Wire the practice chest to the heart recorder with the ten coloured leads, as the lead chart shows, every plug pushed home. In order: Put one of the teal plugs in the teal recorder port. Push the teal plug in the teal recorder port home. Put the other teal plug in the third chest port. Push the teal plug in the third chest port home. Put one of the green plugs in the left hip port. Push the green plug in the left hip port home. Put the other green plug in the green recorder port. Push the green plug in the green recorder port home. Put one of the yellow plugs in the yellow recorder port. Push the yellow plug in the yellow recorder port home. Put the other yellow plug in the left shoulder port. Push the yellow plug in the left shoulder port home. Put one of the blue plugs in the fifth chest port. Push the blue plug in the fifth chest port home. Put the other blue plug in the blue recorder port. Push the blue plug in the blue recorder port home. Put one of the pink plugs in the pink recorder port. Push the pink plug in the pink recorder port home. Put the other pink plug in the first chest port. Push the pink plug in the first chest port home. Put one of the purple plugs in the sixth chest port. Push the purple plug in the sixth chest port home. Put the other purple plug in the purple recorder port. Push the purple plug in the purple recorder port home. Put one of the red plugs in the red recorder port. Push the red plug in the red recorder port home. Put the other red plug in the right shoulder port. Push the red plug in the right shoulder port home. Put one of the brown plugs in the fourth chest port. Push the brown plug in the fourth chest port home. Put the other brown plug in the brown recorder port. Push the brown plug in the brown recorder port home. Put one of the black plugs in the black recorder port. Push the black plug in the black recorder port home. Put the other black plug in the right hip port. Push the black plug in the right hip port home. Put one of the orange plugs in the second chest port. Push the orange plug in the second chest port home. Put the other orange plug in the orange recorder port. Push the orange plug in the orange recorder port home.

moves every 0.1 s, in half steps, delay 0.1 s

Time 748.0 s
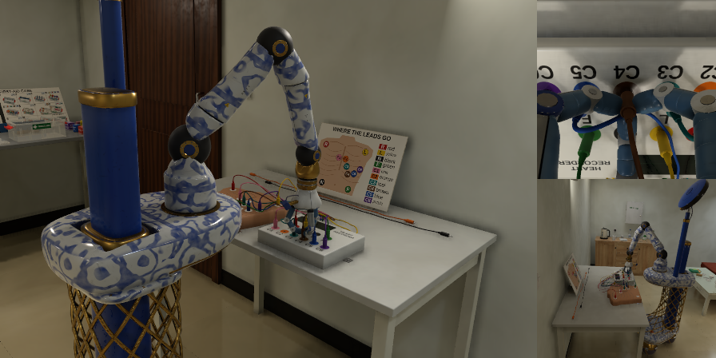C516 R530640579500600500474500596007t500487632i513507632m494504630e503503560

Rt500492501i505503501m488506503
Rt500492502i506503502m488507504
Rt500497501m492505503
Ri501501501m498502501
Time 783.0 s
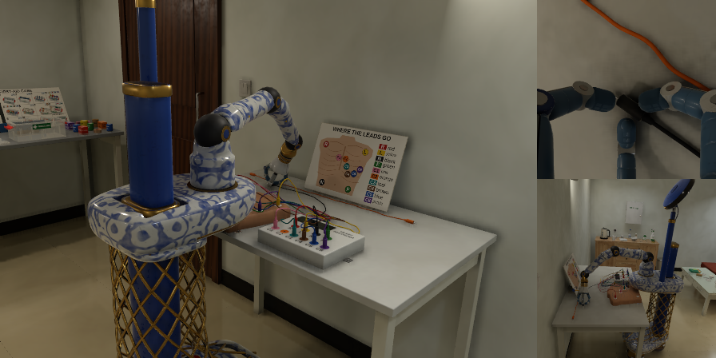C516 R505653755462585537561553441025t500480632i518511632m482510632e500551673

R501502499506500506500m501500500
R501502499
hold
hold
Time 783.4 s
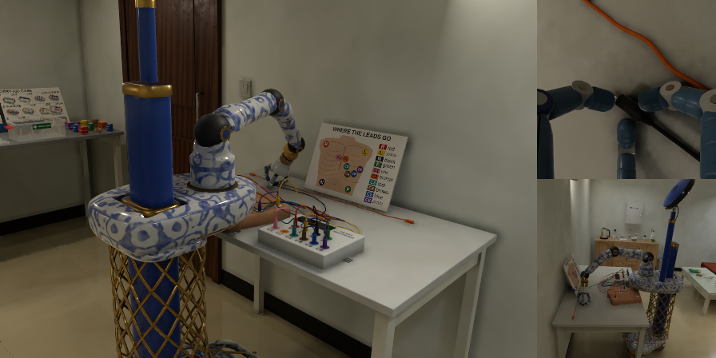C516 R505653754458582540559557443024t500480632i517510632m482510632e503552672

R500502500500484500500t500503500i498499500m502499500
R500504500500472500500t500505500i496498500m504498500
R500506500500480500500
R500508500t500504500i496498500m504499500
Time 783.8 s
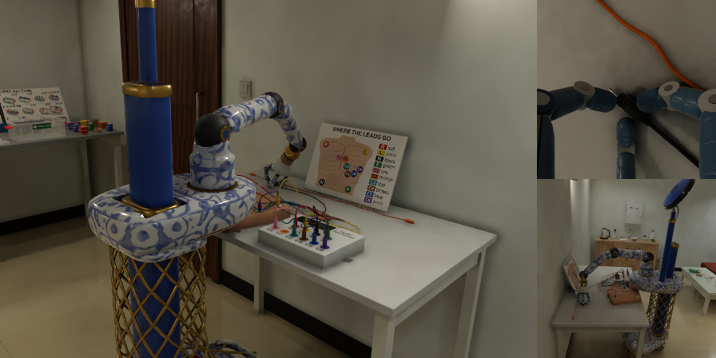C516 R505654754455582535565557450020t500482632i516509632m484508632e503556673

Rt500504500i496499501m504499501
Rt500504500i496499501m504499501
R499498501t500499500i498500501m504499501
R499486499t500500499i498500498m502500498
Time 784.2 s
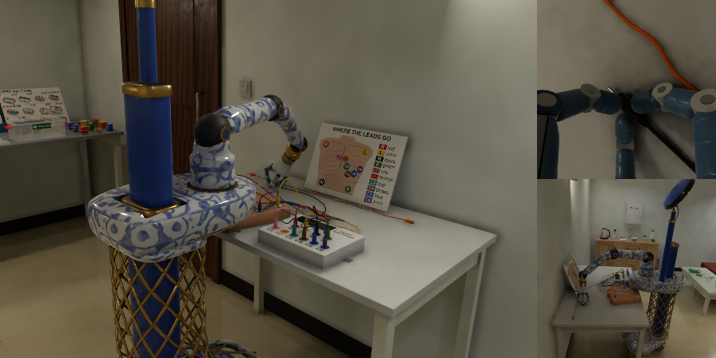C516 R505654754454582534566557451012t500486632i513506633m487506633e503557673

R499466499t500502498i495498496m504499496
R497444497t500503498m505499496
R497422497
R497404497
